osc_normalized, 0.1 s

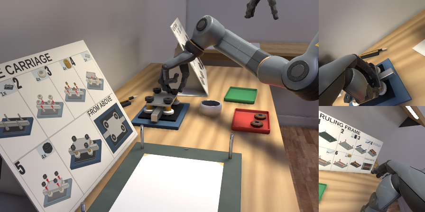R 528 -144 293, 0 0 -100, 100 0 0, 96, tips 17 -13 122, 29 106 123, 6 107 125, -18 107 121. L 581 330 81, -1 1 -100, -79 -61 1, 21, tips 17 -28 123, 25 -66 125, 6 -65 124, -13 -41 66. Camera -95 1139 395, 64 -69 -34, -74 -68 0

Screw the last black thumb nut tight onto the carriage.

[0.000, 0.000, 0.000, 0.000, 0.000, 0.000, -1.00, 0.000, 0.000, 0.000, 0.000, 0.000, 0.000, 0.000, 0.000, 0.000, 0.000, 0.000, 0.000, -0.004, 0.002, -0.012, -0.007, 0.001, -0.275, 0.91, 0.000, -0.018, -0.011, -0.001, 0.011, -0.002, 0.000, 0.011, -0.005, 0.000, 0.000, -0.008]
